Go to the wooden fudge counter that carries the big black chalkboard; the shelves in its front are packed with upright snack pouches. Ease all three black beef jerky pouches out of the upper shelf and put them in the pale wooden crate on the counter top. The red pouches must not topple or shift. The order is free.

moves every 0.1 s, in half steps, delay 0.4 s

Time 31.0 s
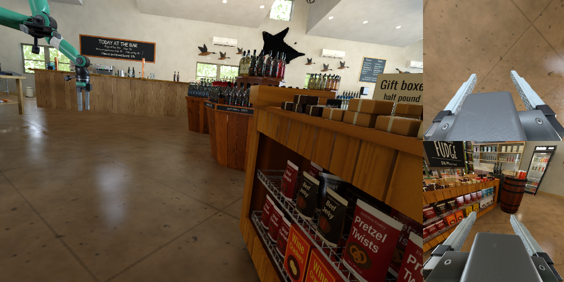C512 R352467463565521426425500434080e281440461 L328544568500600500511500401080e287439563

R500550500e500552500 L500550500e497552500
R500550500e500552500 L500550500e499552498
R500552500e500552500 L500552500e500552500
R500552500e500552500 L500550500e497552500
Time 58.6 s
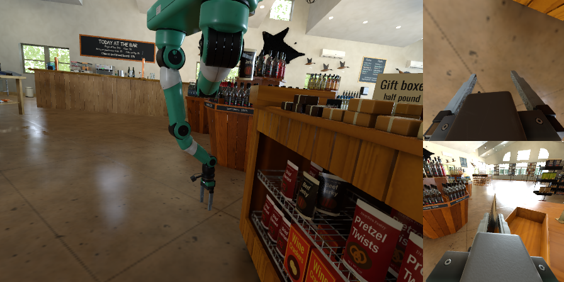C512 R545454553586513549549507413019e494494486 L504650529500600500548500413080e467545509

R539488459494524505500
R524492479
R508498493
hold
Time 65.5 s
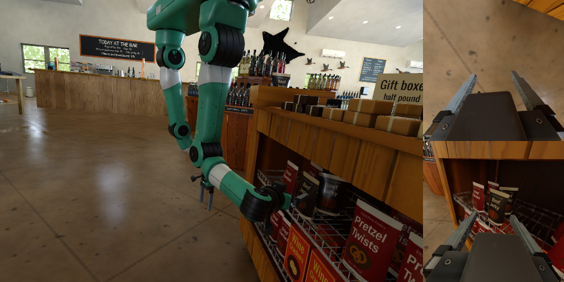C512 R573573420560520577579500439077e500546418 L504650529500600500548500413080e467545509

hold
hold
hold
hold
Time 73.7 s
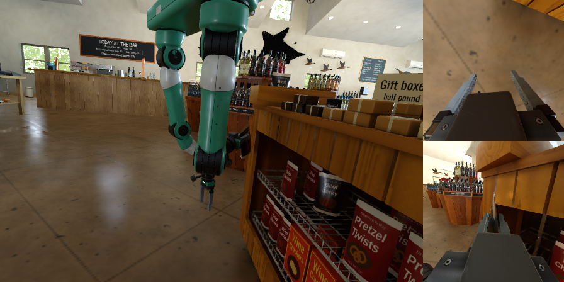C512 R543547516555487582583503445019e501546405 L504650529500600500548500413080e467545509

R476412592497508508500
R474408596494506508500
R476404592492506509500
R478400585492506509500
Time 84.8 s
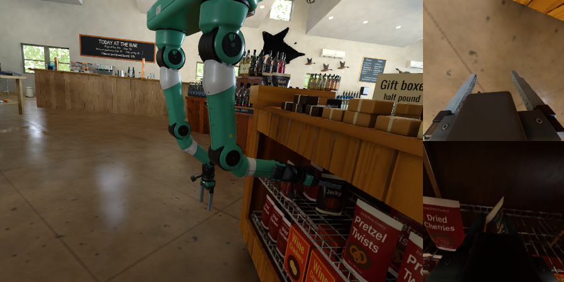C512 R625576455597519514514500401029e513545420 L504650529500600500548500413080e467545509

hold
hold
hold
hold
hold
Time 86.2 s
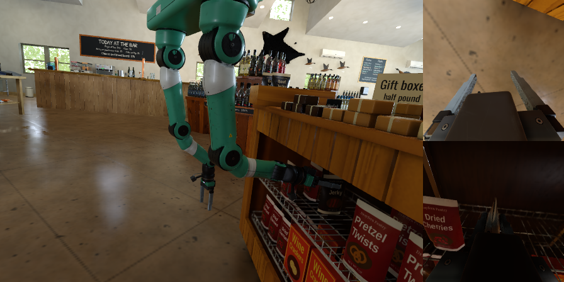C512 R625577454597519514514500401029e513545420 L504650529500600500548500413080e467545509

R500500500500500500497
hold
R500500500500500500497
hold
R500500500500500500497
R500500500500500500497
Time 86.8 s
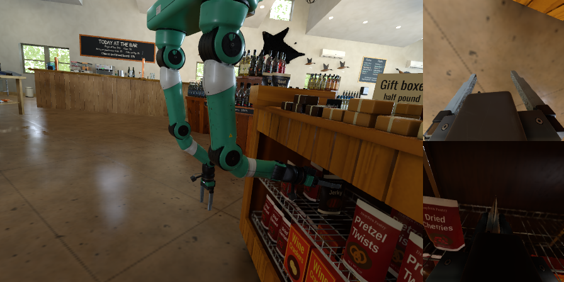C512 R625577454597519514514500401025e513545420 L504650529500600500548500413080e467545509

R500500500500500500497
R500500500500500500497
R500500500500500500497
R500500500500500500497
R500500500500500500497
R500500500500500500497
R500500500500500500497
R500500500500500500497
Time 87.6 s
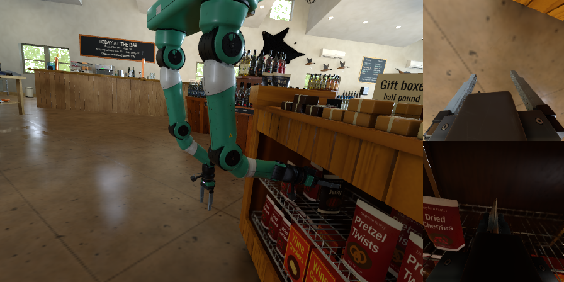C512 R625577454597519514514500401019e513545420 L504650529500600500548500413080e467545509

hold
R496490498500500500497
R485474497
R465462496502500499497
R444462493
R431466491
R428468490500500500497
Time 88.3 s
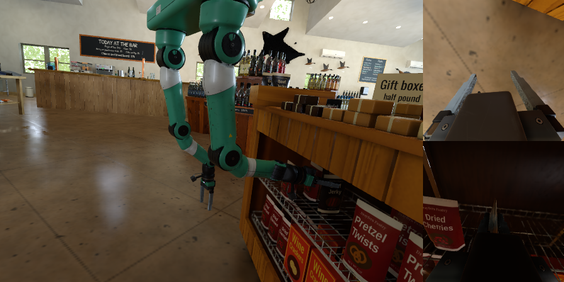C512 R624575454597519514514500401018e511546419 L504650529500600500548500413080e467545509

R444476490
R469484495
hold
hold
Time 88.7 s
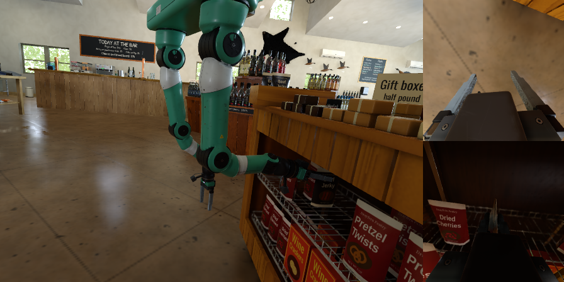C512 R613569453597519514514500401017e501546414 L504650529500600500548500413080e467545509

hold
R500500500
R482496497
R452490494
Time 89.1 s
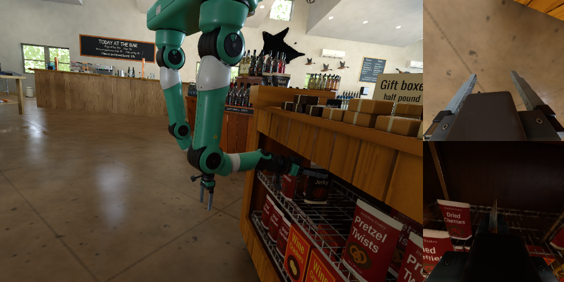C512 R609567452597519514514500401017e498546411 L504650529500600500548500413080e467545509

R417488490
R389490485
R374494482
R368496482
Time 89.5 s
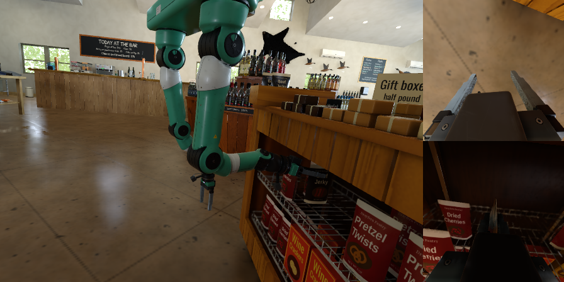C512 R606566452597519514514500401017e496546410 L504650529500600500548500413080e467545509

R375496484
R388496483
R398494485
R404482498502498499500
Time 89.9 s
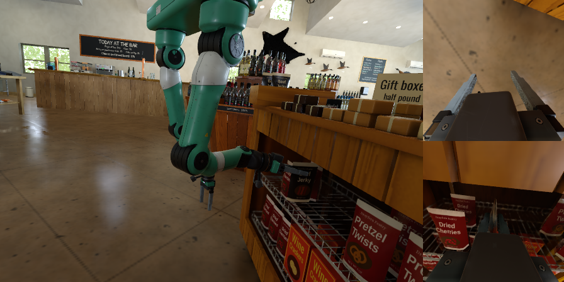C512 R585565449597520514514500401017e487542395 L504650529500600500548500413080e467545509

R404464511500496500500
R410444527
R417426542
R435408550500504500500
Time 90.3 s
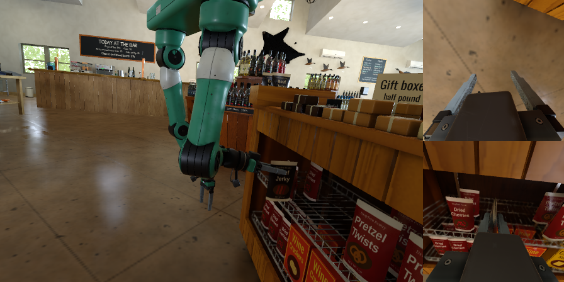C512 R566564447597519514514500401017e500538380 L504650529500600500548500413080e467545509

R456392553500508497500
R475380551500512494500
R486374549500516494500
R492372546500518494500
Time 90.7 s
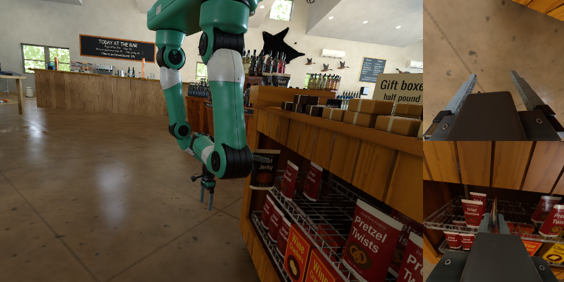C512 R551552453597520516516500401017e514541389 L504650529500600500549500413080e467545509

R494372545500520497500
R495372544500522500500
R495372544500524503500
R498372544498526504500
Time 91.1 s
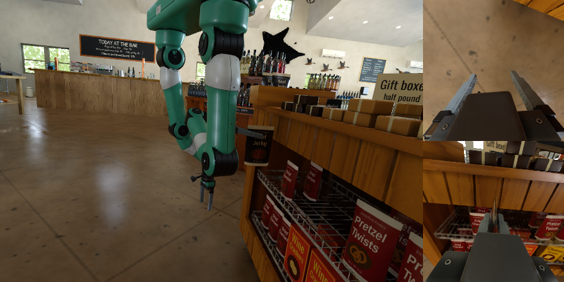C512 R548534460598518509509500400017e508545402 L504650529500600500549500413080e467545509

R501372544495528504500
R504372547495530504500
R507374552496528501500
R510380560495526497500
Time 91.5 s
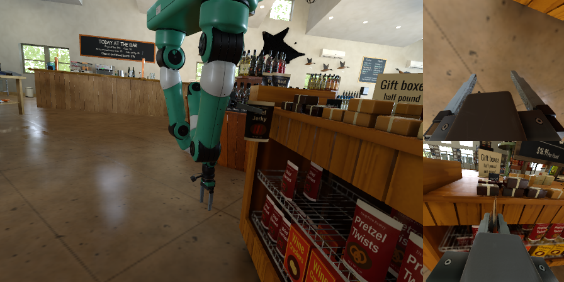C512 R547509469598520494494500400017e495543437 L504650529500600500549500413080e467545509

R512386569493522495500
R514392578493518492500
R518398585495512491500
R519402592497504490500
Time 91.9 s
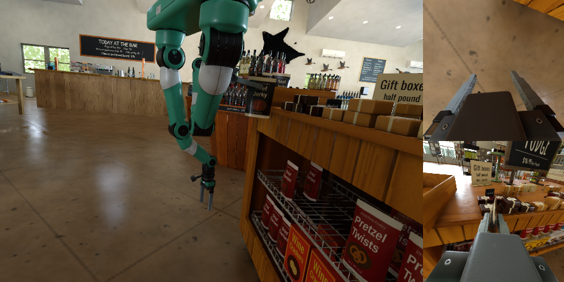C512 R547487478595522476476497403017e492526466 L504650529500600500549500413080e467545509

R518406598498496491500
R518410603500488494500
R517418612503480497500
R519434621506472500500
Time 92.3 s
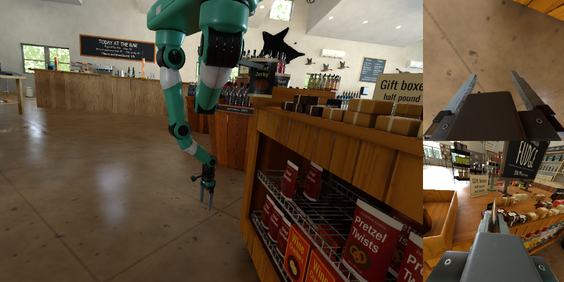C512 R550471490592518466467494406017e494512478 L504650529500600500548500413080e467545509

R524456629508466503500
R535472620508468503500
R551482593507472505500
R551490559505480503500
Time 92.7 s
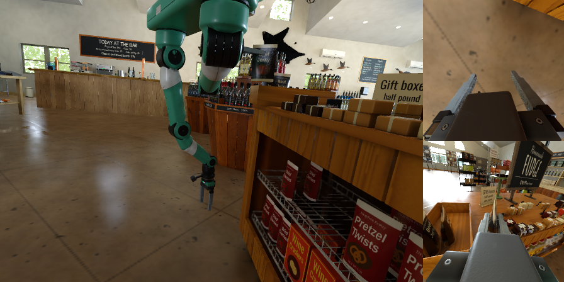C512 R553455508595515472472495404017e496493487 L504650529500600500548500413080e467545509

R533496529
R513500512
hold
hold
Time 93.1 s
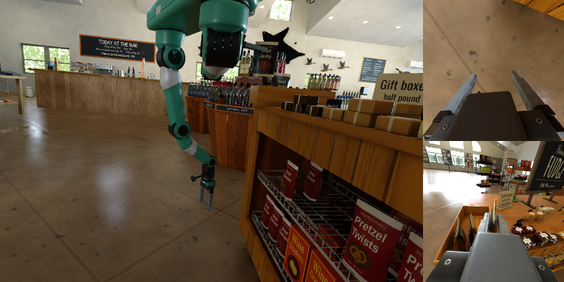C512 R561450528598518489489499401017e500477490 L504650529500600500548500413080e467545509

hold
R537510497
R571522494
R583548492500502500500
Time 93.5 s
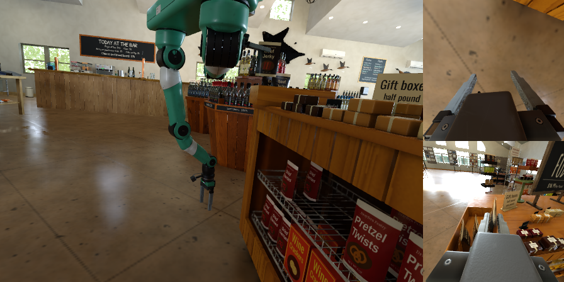C512 R562449529598519492492500400017e501477490 L504650529500600500548500413080e467545509

R566572494
R534588497
R514594498
R503592500
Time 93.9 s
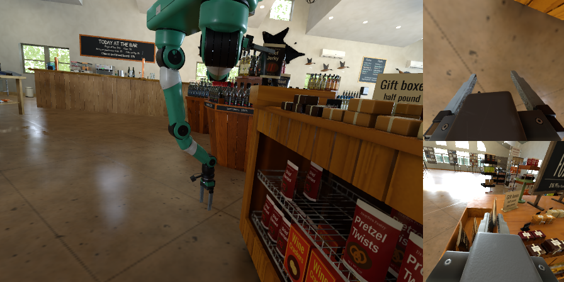C512 R572453528598519492491500400017e507481490 L504650529500600500548500413080e467545509

R500588500
R500576500
R499560498500500503527
R499536498
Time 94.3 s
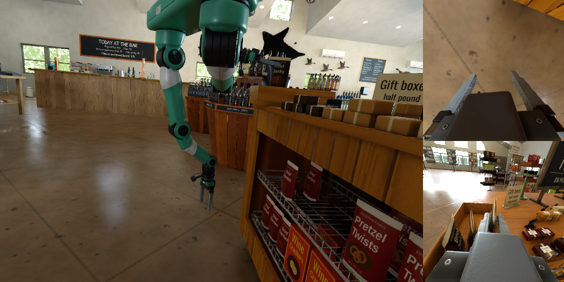C512 R576467528598519491491500400017e509490488 L504650529500600500548500413080e467545509

R500516500
R500504500500500500500
hold
R500500500
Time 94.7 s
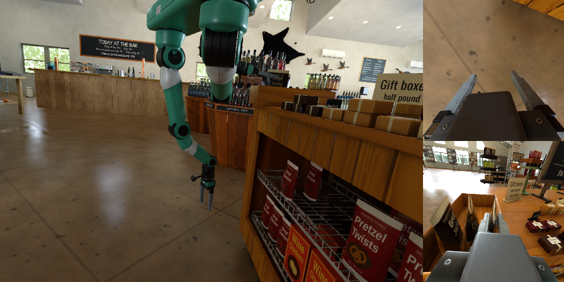C512 R576480528598519491491500400020e509500484 L504650529500600500548500413080e467545509

hold
hold
R469494503
R437488507500500500503
R410480509
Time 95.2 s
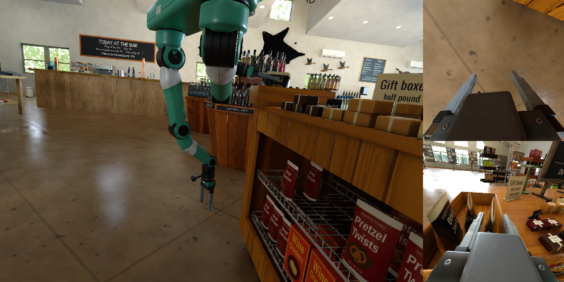C512 R576481528598519491491500400044e509501484 L504650529500600500548500413080e467545509

R404472508500500500522
R412450508
R424432507500500500519
R441424506
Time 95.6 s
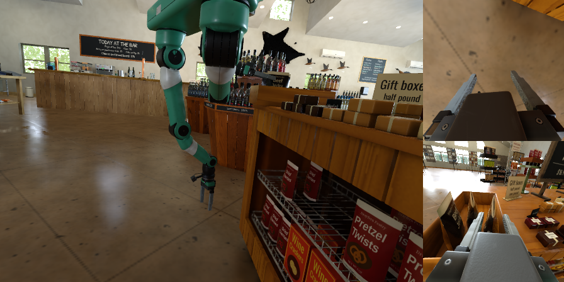C512 R570480529598519492491500400044e506500484 L504650529500600500549500413080e467545509

R456434504
R473456502
hold
hold
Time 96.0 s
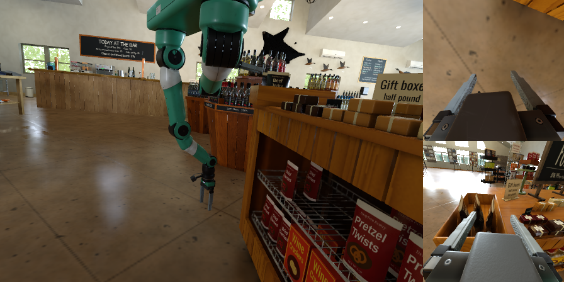C512 R553469530598519492492500400080e496491487 L504650529500600500548500413080e467545509

hold
hold
R500500500
hold
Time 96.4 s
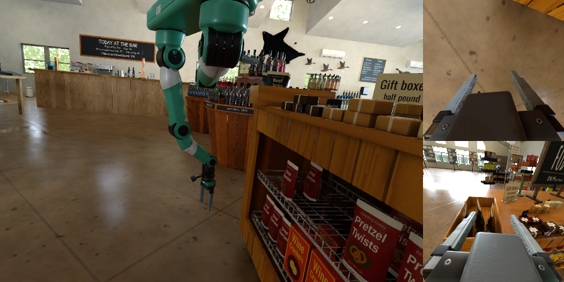C512 R550463530598519492491500400080e493486488 L504650529500600500548500413080e467545509

hold
hold
hold
hold
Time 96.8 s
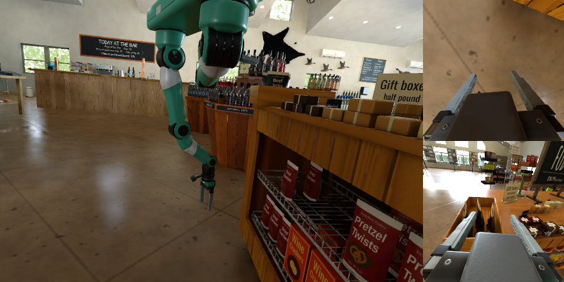C512 R550463530598519492491500400080e493486488 L504650529500600500548500413080e467545509

hold
hold
hold
hold
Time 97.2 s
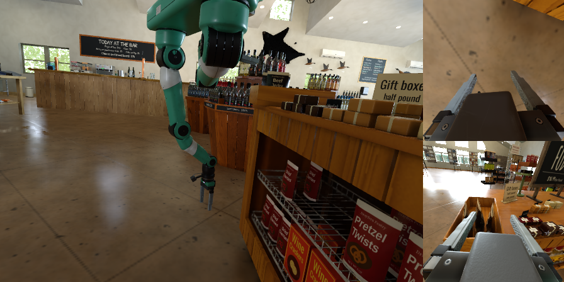C512 R550463530598519492491500400080e493486488 L504650529500600500548500413080e467545509

done
